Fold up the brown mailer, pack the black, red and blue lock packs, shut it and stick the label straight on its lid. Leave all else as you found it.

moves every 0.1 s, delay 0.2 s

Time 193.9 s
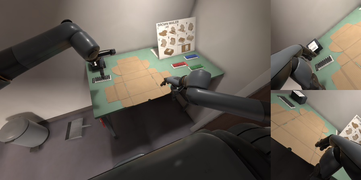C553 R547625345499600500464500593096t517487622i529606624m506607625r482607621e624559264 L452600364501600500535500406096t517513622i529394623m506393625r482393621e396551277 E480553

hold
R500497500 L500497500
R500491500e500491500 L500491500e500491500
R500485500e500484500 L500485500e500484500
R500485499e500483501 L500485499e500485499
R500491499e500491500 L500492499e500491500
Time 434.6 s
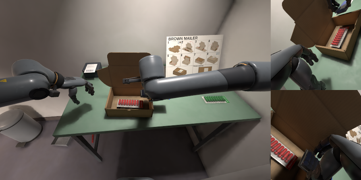C545 R511596346514599499501501600045t516511624i526572625m506574625r485571621e595539304 L437598338500600500444500417058t517491623i527416625m506415625r484416621e377530244 E499545

R444502502504500498500
R466501501
R489501500
hold
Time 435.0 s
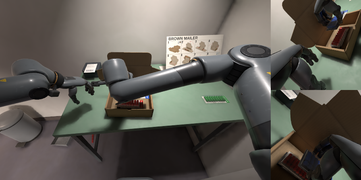C545 R486596347518598504501496600045t516511624i526572625m506574625r485571621e569540314 L437598338500600500444500417058t517491623i527416625m506415625r484416621e377530244 E499545

hold
hold
hold
hold
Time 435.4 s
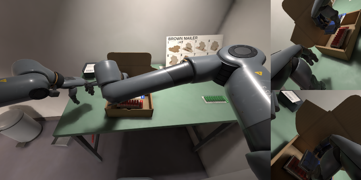C545 R483597347517598505501495600045t516511624i526572625m506574625r485570621e565540315 L437598338500600500444500417058t517491623i527416625m506415625r484416621e376530244 E499545

R501499500
R501499500
hold
hold
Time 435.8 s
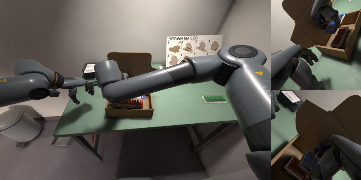C545 R483597347517598505501495600045t516511624i526572625m506574625r485570621e566540315 L437598338500600500444500417058t517491623i527416625m506415625r484416621e377530244 E499545

R499512501
R500525502
R501530502
R500529502e497511501
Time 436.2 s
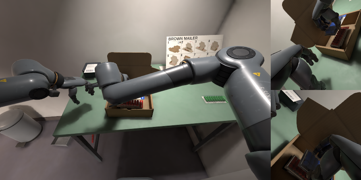C545 R483600347518598505501495600045t516511624i526572625m506574625r485570621e566541315 L437598338500600500444500417058t517491623i527416625m506415625r484416621e377530244 E499545

R500524501 Le500500499
R500518500
R500513499
R500510499
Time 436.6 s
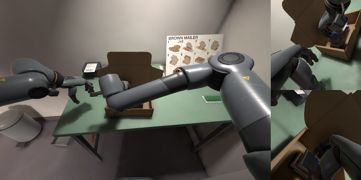C545 R483611348518598505501495600045t516511624i526572625m506574625r485570621e564546316 L437598338500600500444500417058t517491623i527416625m506415625r484416621e377531243 E499545

hold
hold
Rr500499500
hold
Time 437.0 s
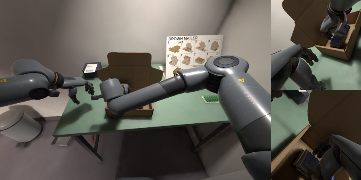C545 R483615348518598505501495600045t516511624i526572625m506574625r485571621e564548316 L437598338500600500444500417058t517491623i527416625m506415625r484416621e377530244 E499545

Rt502520497i499490498m500493497
Rt501507500i500497500m500497500r500500501
Rt500499500i500501500m500501500r500501500
Rt500499500i500501500m500501500
Rt500498500i500501500m500502500r500503500
Rt500498500i500502500m500502500r500503500
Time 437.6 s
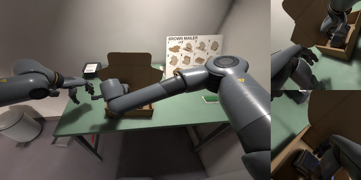C545 R483615348518598505501495600049t516509624i526574625m506575625r485571620e564548316 L437598338500600500444500417058t517491623i527416625m506415625r484416621e377530244 E499545

R500500500t500495500i501507500m500507500r499507500
Rt501497500i501509500m500508500r499511500
Rt501500500
Rt501503500
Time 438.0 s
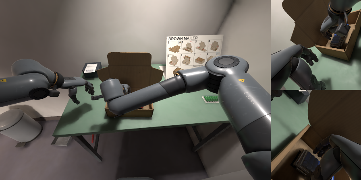C545 R483615348517598505501495600057t516506624i526579625m506580625r485577620e564548316 L437598338500600500444500417058t517491623i527416625m506415625r484416621e377530244 E499545

Rt500504500
hold
hold
R500498500 L500498500
R500494500e501496500 L500494500e500494500
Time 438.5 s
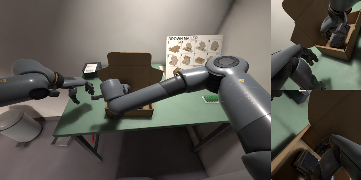C545 R483615348517598505501495600059t517509624i527584625m506584625r484584620e564548316 L437598338500600500444500417058t517491623i527416625m506415625r484416621e377530244 E499545

R501487500e501489500 L500487500e500486500
R501481500e501482500 L500481499e500481500
R500476499e500478500 L500476499e500480499
R500475499e500477500 L500475499e500480499
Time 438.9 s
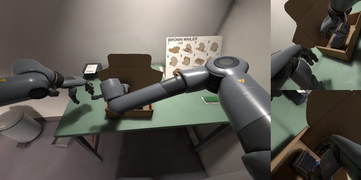C545 R483615348517598505501495600058t517509624i527584625m506584625r484584620e564548316 L437598338500600500444500417058t517491623i527416625m506415625r484416621e377530243 E499545

R500478500e500479500 L500478500e500480500
R500480500e500481500 L500480500e500480500
R500481500e500480500 L501480500e500480500
R500480500e500480500 L501480500e500480500
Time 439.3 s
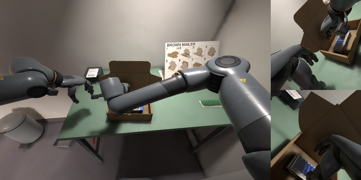C545 R483613348517598505501495600058t517509624i527584625m506584625r484584620e564548316 L437596338500600500444500417058t517491623i527416625m506415625r484416621e377530243 E499545

R500480500e500480500 L500480500e500480500
R500481500e500481500 L500480500e500480500
R500480500e500480500 L500480500e500480500
R500480500e500480500 L500480500e500480500
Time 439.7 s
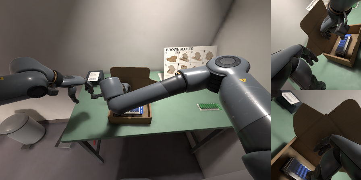C545 R483613348517598505501495600058t517509624i527584625m506584625r484584620e564548316 L437596338500600500444500417058t517491623i527416625m506415625r484416621e377530243 E499545

R500480500e500480500 L500481500e500480500
R500481499e500481500 L500482500e500480500
R500483499e500482500 L500483500e500480500
R500488500e499484500 L500488500e500482501
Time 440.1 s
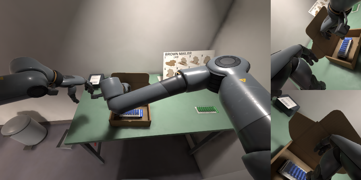C545 R483613348517598505501495600058t517509624i527584625m506584625r484584620e564548316 L437596338500600500444500417058t517491623i527416625m506415625r484416621e377530243 E499545

L500495500e500490501
L500499500
hold
hold
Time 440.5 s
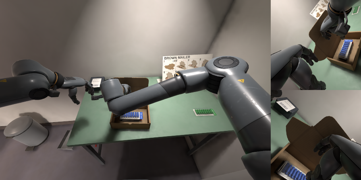C545 R483615348517598505501495600058t517509624i527584625m506584625r484584620e564549316 L437598338500600500444500417058t517491623i527416625m506415625r484416621e377530244 E499545

hold
hold
Re503517500
Re507536498
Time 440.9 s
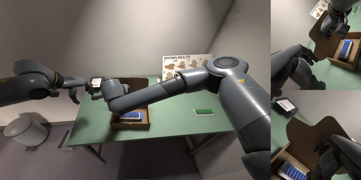C545 R483615348517598505501495600058t517509624i527584625m506584625r484584620e564549316 L437598338500600500444500417058t517491623i527416625m506415625r484416621e377530244 E499545

R501501500e506543496
Re503542494
Re500542492
R500500499e497540490
